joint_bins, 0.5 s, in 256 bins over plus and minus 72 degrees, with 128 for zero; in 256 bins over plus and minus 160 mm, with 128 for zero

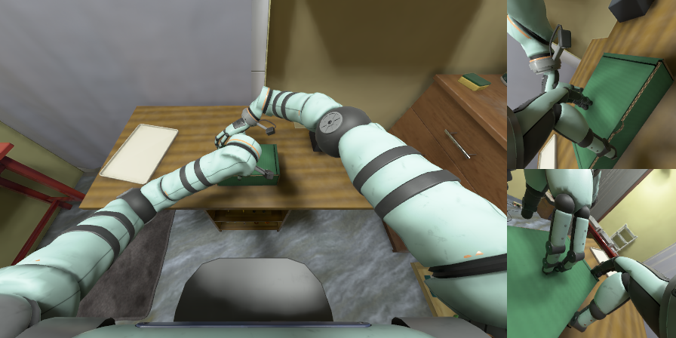R joints 98 9 -124 29 -10 75 56, 562 80 835, -7 21 -97, -28 93 22, 81, tips 14 -6 103, 18 85 105, 3 90 105. L joints 52 20 -48 112 66 -140 107, 464 38 850, -1 19 -98, -99 10 4, 78, tips 13 6 104, 18 -84 105, 3 -85 106. Torso joints 210. Base. Head 0 48. Camera 154 0 1318, 54 0 -84, 0 -100 0

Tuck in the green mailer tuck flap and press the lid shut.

134 133 129 135 128 128 130 233 128 128 128 128 128 128 128 128 128 129 128 132 132 138 117 134 243 128 128 128 128 126 128 128 128 128 128 128 128 128 128 128
